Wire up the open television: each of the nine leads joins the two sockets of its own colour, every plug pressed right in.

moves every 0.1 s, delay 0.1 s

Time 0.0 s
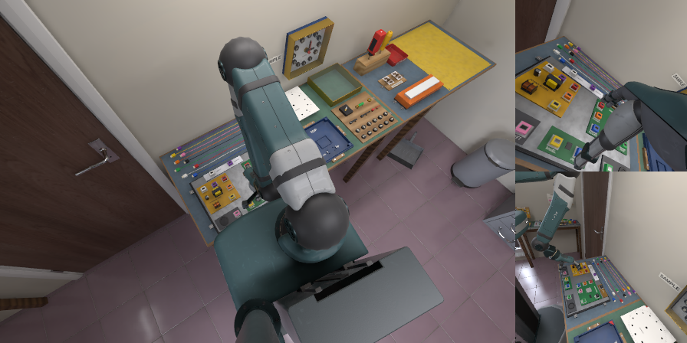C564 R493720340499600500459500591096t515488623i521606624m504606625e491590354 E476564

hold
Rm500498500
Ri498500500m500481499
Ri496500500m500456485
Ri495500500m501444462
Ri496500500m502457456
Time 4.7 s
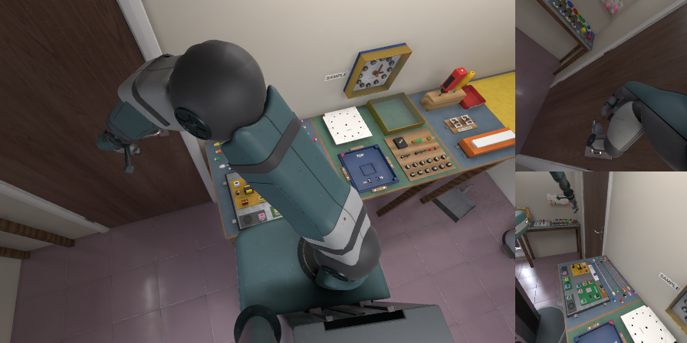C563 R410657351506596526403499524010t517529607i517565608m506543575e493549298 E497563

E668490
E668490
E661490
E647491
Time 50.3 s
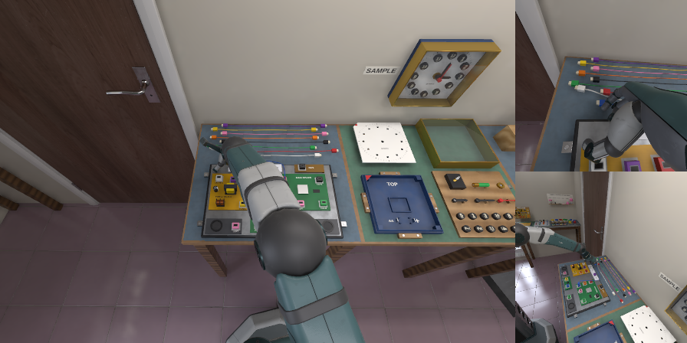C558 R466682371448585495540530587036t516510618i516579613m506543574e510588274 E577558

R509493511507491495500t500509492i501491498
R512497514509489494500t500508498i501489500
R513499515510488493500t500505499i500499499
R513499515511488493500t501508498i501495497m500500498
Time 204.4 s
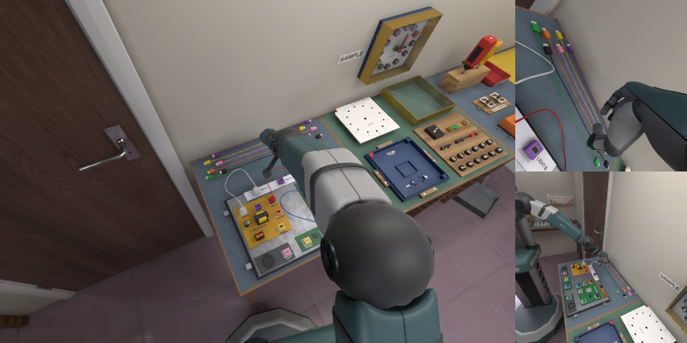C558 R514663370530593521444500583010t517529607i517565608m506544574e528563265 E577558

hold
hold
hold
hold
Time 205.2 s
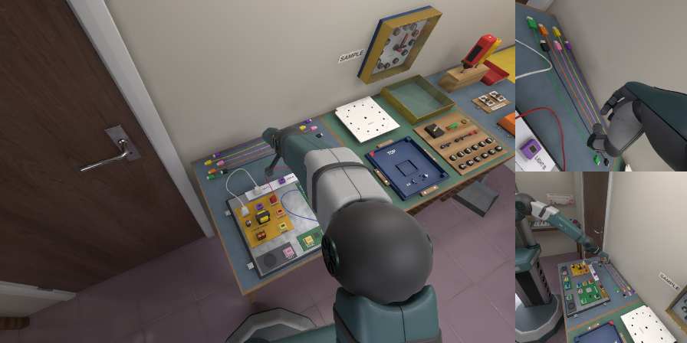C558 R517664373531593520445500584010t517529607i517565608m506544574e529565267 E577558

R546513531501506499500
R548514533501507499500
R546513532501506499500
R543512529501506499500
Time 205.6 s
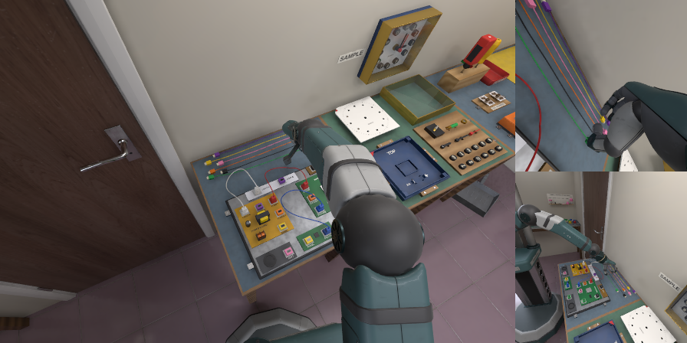C558 R535669385533593517453500588010t517529607i517565608m506544574e536577274 E577558

R534509522501504500500
R523506515501503500500
R511502507
hold
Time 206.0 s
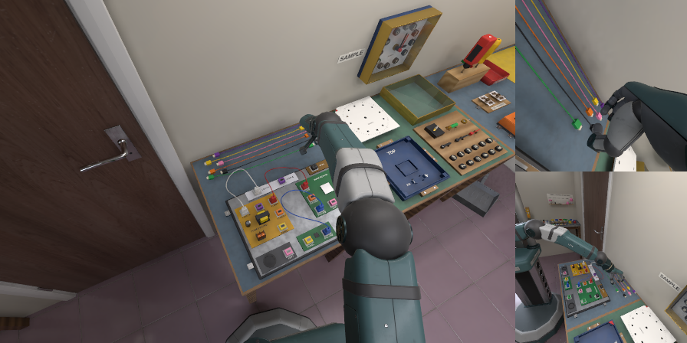C558 R549673395535592515459500591010t517529607i517565608m506544574e542591279 E577558

R501499500
hold
R500502500
R500511500501499499500
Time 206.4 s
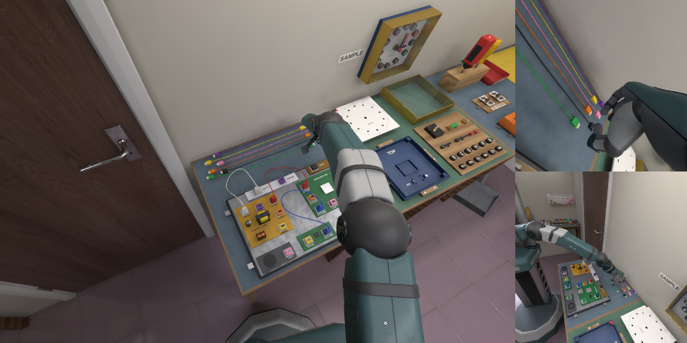C558 R550673395535592516460500591010t517529607i517565608m506544574e542592280 E577558

R500521500
R500530500
R500533500500499499500
R500528500
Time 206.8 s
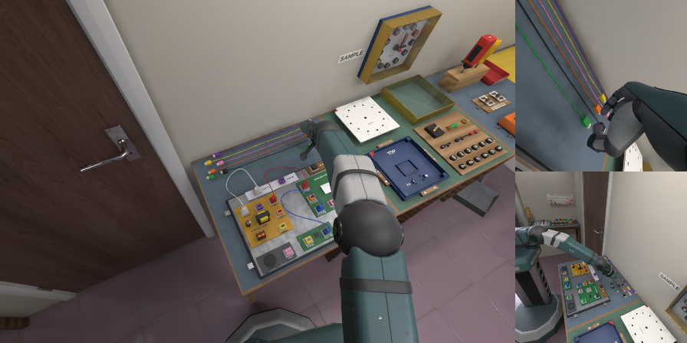C558 R550683395536592517459500591010t517529607i517565608m506544574e542596281 E577558

R500519500
R500511500501500500500
R500506500
hold
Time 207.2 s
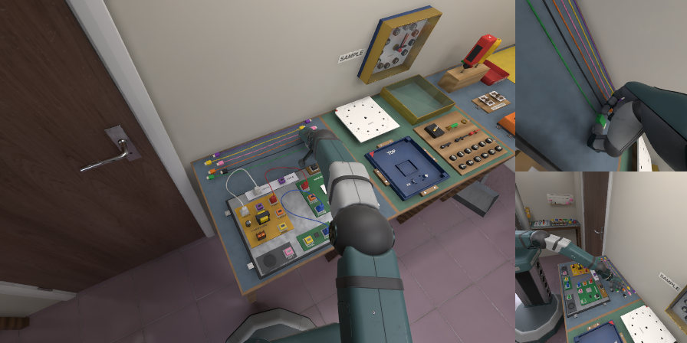C558 R550690396536592518458499591010t517529606i518565607m506544574e542603282 E577558

hold
Rt501505500i501496500
hold
Ri501496500
R500503499i500496500
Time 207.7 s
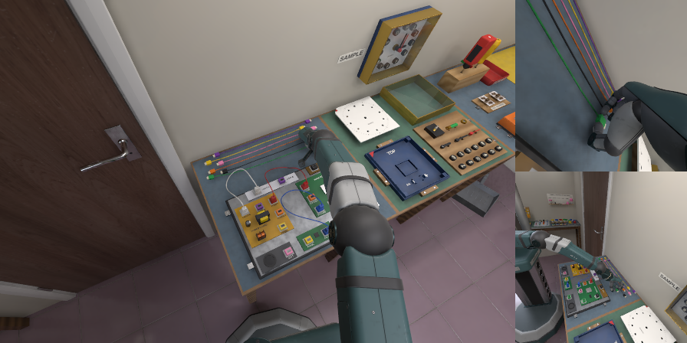C558 R550690396536591518458499591007t517532606i518563607m506544574e542603282 E577558

Ri500496501
Rt500498500i500496501
Rt501502499i501497499
Rt501512493i502489493m500500498
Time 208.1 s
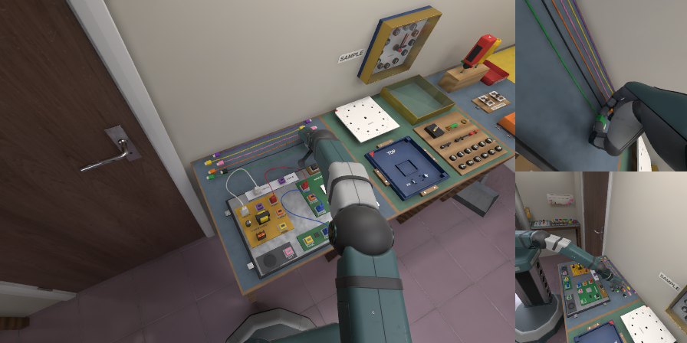C558 R550690396536591518458499591004t518532606i518560608m506544574e542603282 E577558

R501504498t503521487i504482487m500500497
Rt503522486i504480486m500500497
Rt503524485i505478485m500500497
Rm500500497
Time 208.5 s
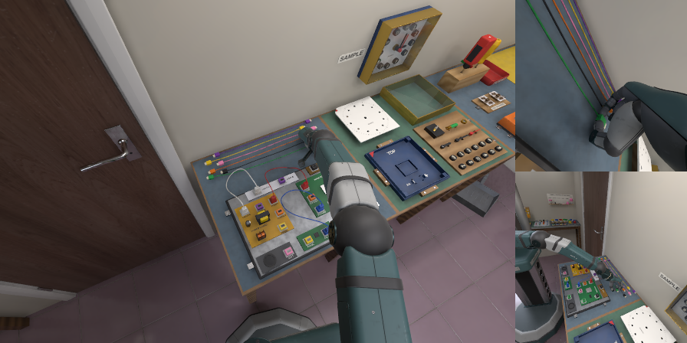C558 R550690396536591518458499591002t518534606i519559607m506544571e542603282 E577558

Rm500500497
Rm500500497
R501503499
R501501499t503524484i505477484m500500497
R501496499
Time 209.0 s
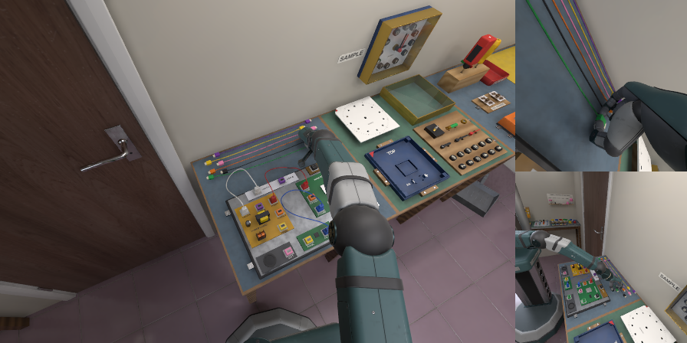C558 R550690396536592518458499591002t518535606i518560607m506544567e542603282 E577558

R501488499
R506477500500503502500t503523485i505478485m500501497
R515470501501508505500t503519488i504481488
R526469502502512508500t502515491i503485491m500500497
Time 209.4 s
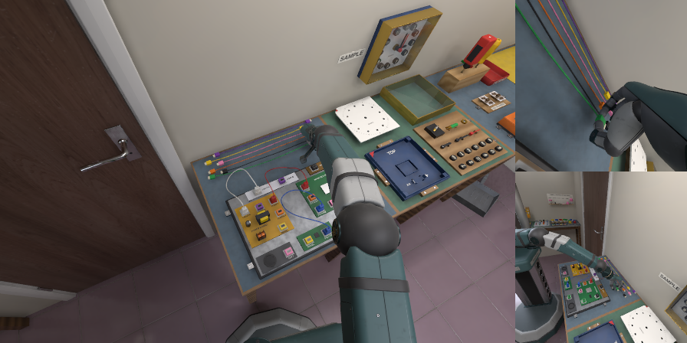C558 R552684396535592517461498592002t518535607i518559608m506544564e543599281 E577558

R535471502502516510500t501511493i502488493m500501498
R543476503503518511500
R549483504503519511500m500501500
R552489504503519511500
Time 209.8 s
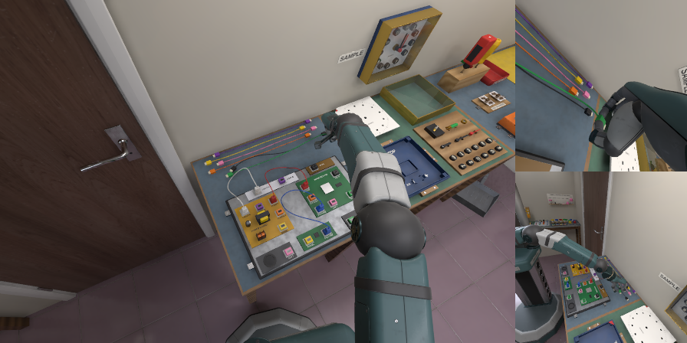C558 R567673397524596513485490598003t518534606i518559608m506545561e549594280 E577558

R552492503504519511500
R545493501504518511500
R535494500504516510500
R520495492505515510500
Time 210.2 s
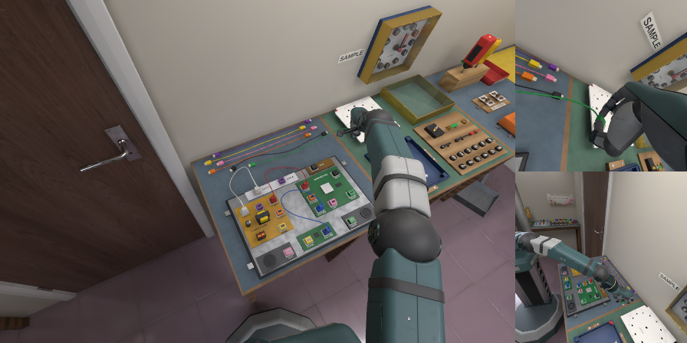C558 R586670398512598513514486598003t518534606i518559608m506546562e557600279 E577558

R505497479506515513500
R496496465507518516500
R491498451509521519500
R488499442510523522500t501513493i503488493m500500501
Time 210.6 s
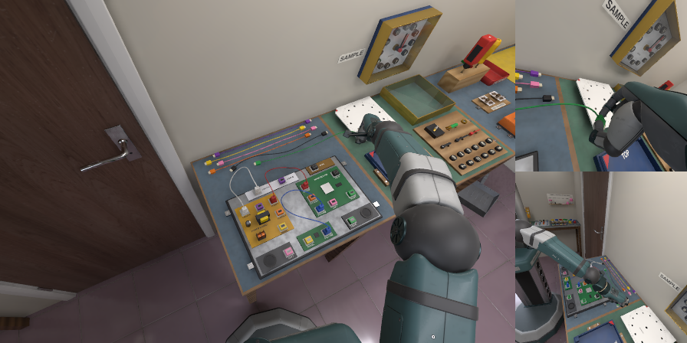C558 R587668388495597522541482589003t518534606i518559608m506546562e560586275 E577558

R486500436510524524500t501516491i503485491
R485500434510525526500t502518489i504483489
R485501434510524526500t502520488i501481487
R486502438510522525500t503522486i503479485
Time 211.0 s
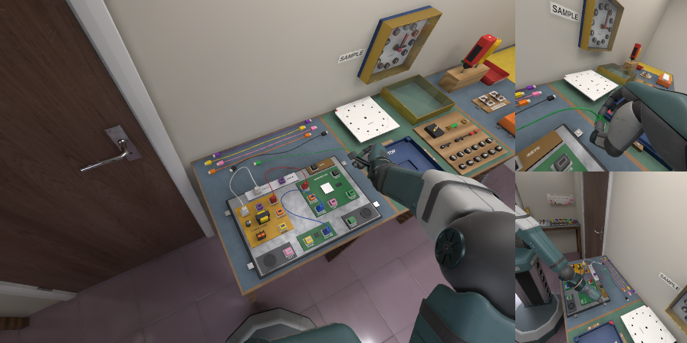C558 R580667362473586543575490566003t517534606i519559608m506546563e558563263 E577558

R488502452508517519500t504524483i505477482
R492502469505511513500
R495502486502505507500
R498501496t504523485i504479484
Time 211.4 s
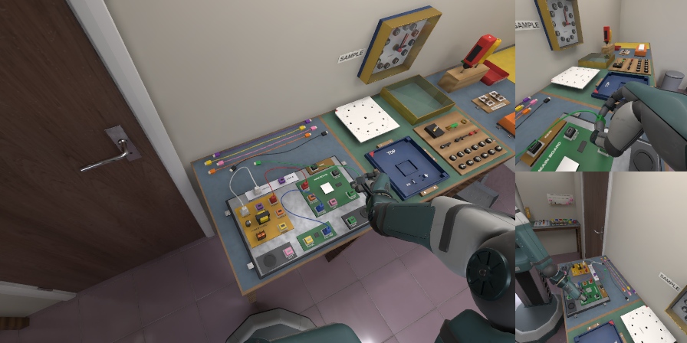C558 R576667345465572559588504547003t517535606i519559608m506546563e557554255 E577558

Rt503519488i503482487m500500499
Rt503515491i503485490m500500498
R500501500499500500500t502511494i501489493
R499505500497500501500t502508496i501492495m500500499
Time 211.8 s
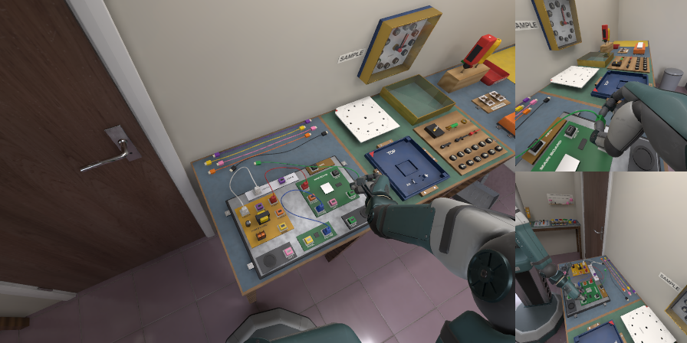C558 R576667344464572559588505547003t517534607i518559608m506546561e556554255 E577558

R499510500495499501500t501506497i501493496m500500501
R498517501492498501500t501505497i501494496
R498521501490498502500t501504498i501495497
R498518501491499502500i501496498
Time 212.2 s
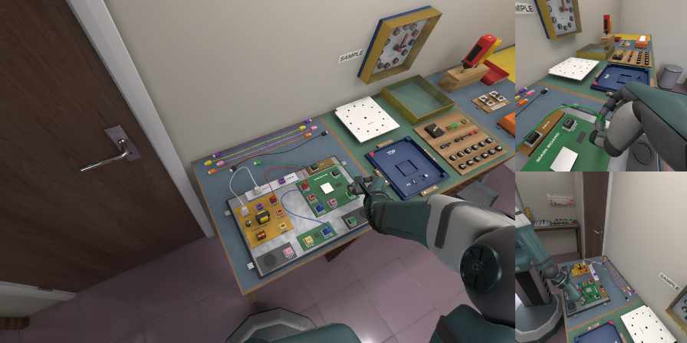C558 R575673344462577552587510548003t518534606i518559608m506546562e557556256 E577558

R499512500494499501500
R500506499t500504498i501497498m500499501
Rm500499502
Rt500503499
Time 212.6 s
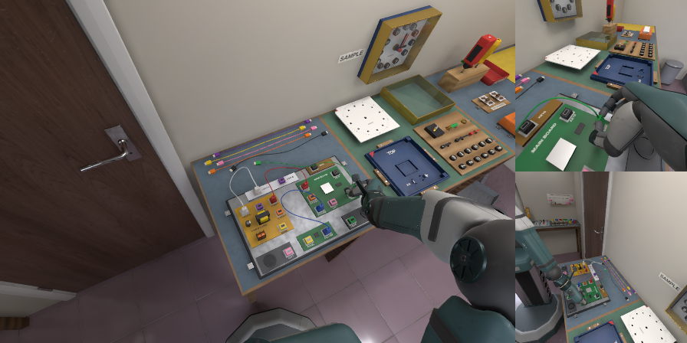C558 R575677344461580546587515548003t518534606i519559608m506545563e557558259 E577558

R500499500m500500502
Ri500497499
hold
R501501499
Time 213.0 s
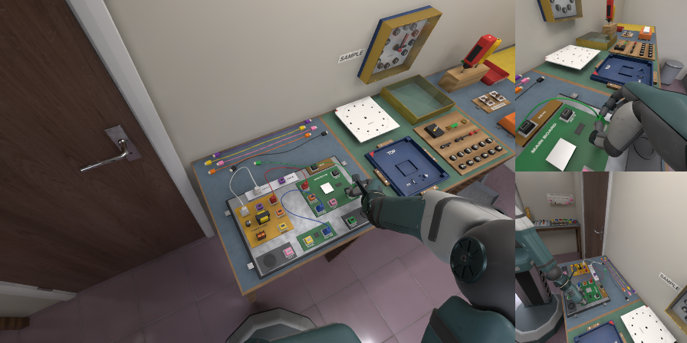C558 R575677344461580546587515548003t518534606i519559608m506545565e557558259 E577558

R501504499m500499501
R501505499499500500500
R501504499
R500503501501500499500
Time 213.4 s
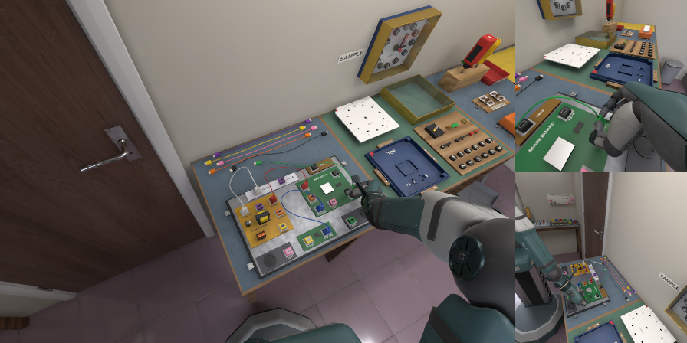C558 R575679344461580545587516548003t518534606i518559608m506544565e557559259 E577558

R499503503503500499500
R501502503506501499500
R503502501508502499500
R503502498511502499500
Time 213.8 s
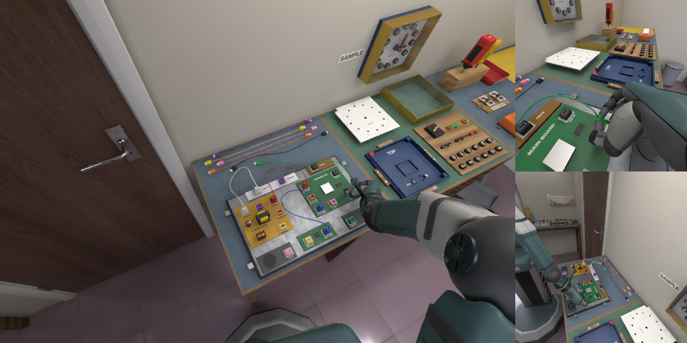C558 R575680345462578550587511548003t518533607i518559608m506544566e558561261 E577558

R499502495513502498500t500505498i501496498m500501499
R499502495512501498500m500501498
R501502496510501498500t499506497i501495497
R501502496508501498500t499506497i501494497
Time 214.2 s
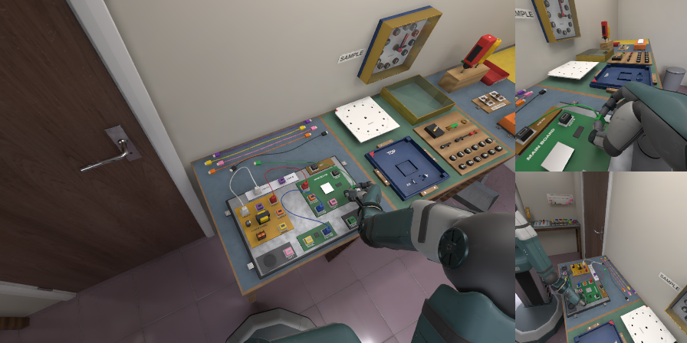C558 R576679344466569563588501547003t519533607i519558607m506545564e559563263 E577558

R499502495507501499500t499507497m500500499
R499502496507501499500
R500503497507501498500
hold
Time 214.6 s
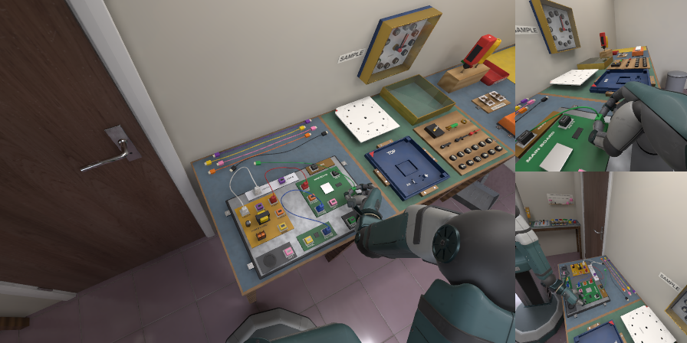C558 R576679343468563571589494546003t519533607i519558607m506545563e560566264 E577558

R500502499502500499500
hold
hold
R500501500496499499500t499509495i501492496
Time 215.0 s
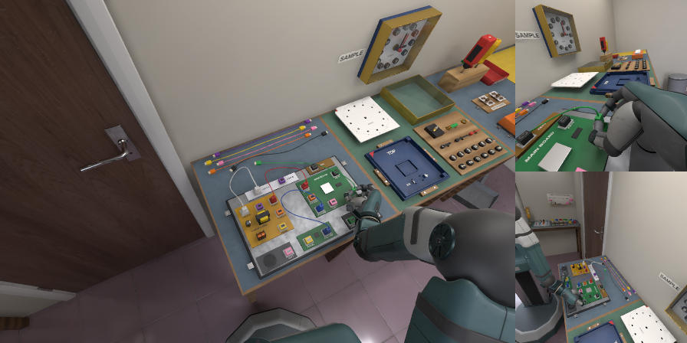C558 R576680343469561573589491545003t519533607i519558607m506545563e560568266 E577558

R500501499495498498500t501517490i503485491m500500501
R499502499502501501500t502525484i505479485
R499503499509504505500t502525483i505478484
R500503499505502503500m500500499
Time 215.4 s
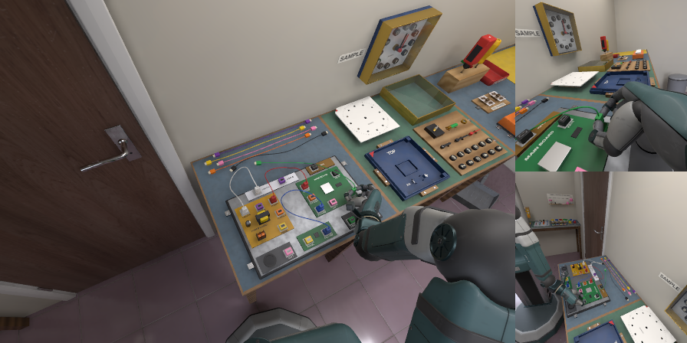C558 R576680343469560573589492545003t519534607i518559607m506545564e560568265 E577558

R500504500498499499500
R500505500496499498500
R500507500
R500508500
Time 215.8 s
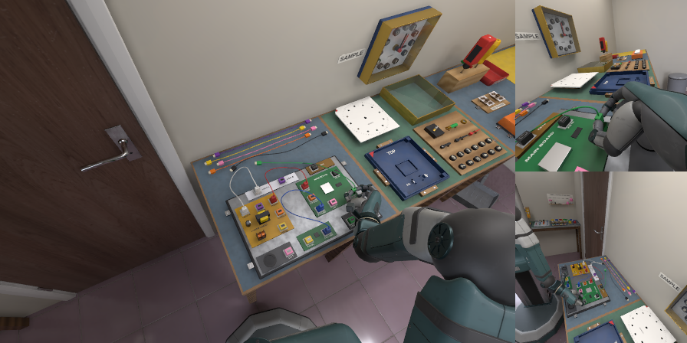C558 R576680343469560573589491545003t519534607i519559607m506545563e561569266 E577558

R500509500499500500500
R500507501
R499506500
hold
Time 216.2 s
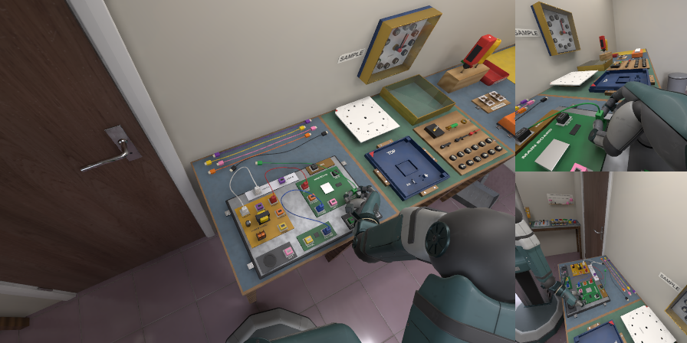C558 R576682343469561573589492545002t519535606i519559607m506545563e561570267 E577558

hold
R500502500t500516491i503485492
R500500500t500503499i501497499
Rt500498500i500501500
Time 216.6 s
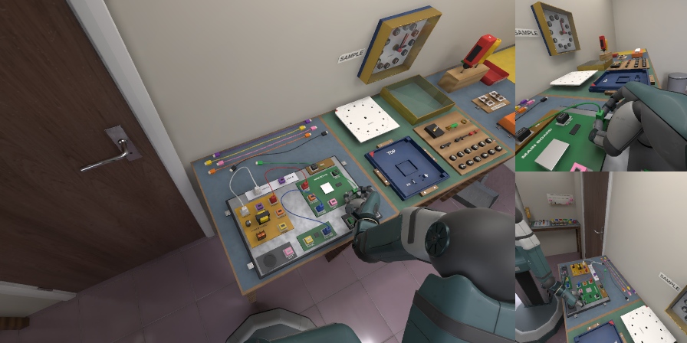C558 R576682343469561573589492545002t519535606i518559607m506545563e561570267 E577558

R499500500t500496500i500504500
R499497500
R500493501
R500488500m500499502
